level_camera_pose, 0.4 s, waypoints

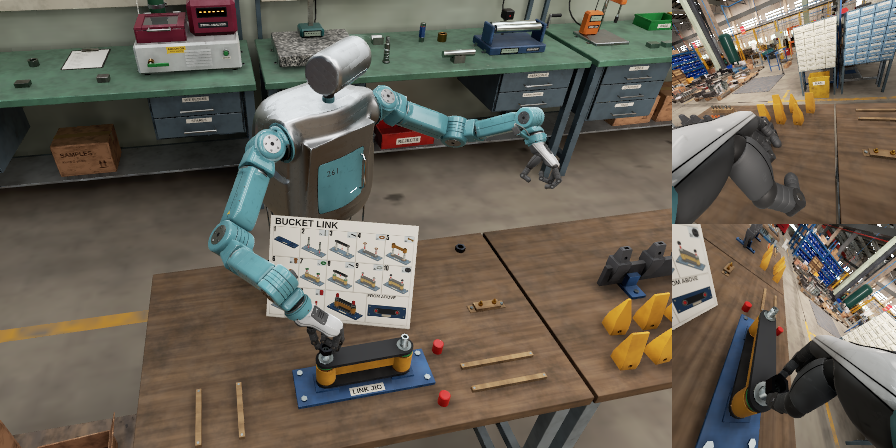R -8 960 740, 0 100 -1, 96 0 -27, 13, tips 16 27 124, 16 66 126, 7 45 63. L 644 856 1287, -28 89 -36, -77 2 64, 28, tips 16 -17 107, 16 -77 107, 7 -43 74. Base. Camera 1118, 1 62 79, 100 -2 0
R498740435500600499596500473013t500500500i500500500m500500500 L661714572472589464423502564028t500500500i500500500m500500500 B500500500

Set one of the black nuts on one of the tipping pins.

R498742435500600499596500473000t502520494i503480493
